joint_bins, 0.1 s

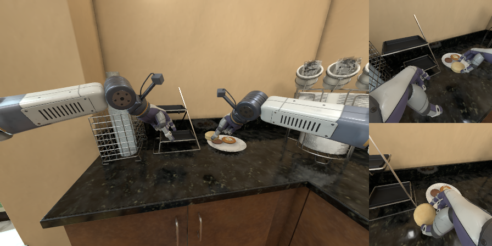R joints 121 22 -104 78 91 -53 85, 677 12 1020, 11 55 -83, 98 -19 1, 34, tips 15 12 124, 15 79 125, 6 45 65, -10 42 58, -22 41 53. L joints 144 54 -115 106 102 -57 78, 550 171 1060, 12 -55 -83, -98 -22 0, 52, tips 15 -1 124, 15 -93 125, 6 -43 75, -10 -40 66, -21 -39 60. Torso joints 473. Base. Head 14 17. Camera 141 22 1231, 93 23 -29, 24 -97 0

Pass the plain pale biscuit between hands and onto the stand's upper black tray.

130 128 132 133 137 129 118 50 128 128 128 128 128 128 128 128 128 128 128 128 128 128 128 128 128 128 129 127 128 128 140 128 128 128 128 128 128 128 128 128 128 128 128 128 128 128 129 128 128 128 128 128
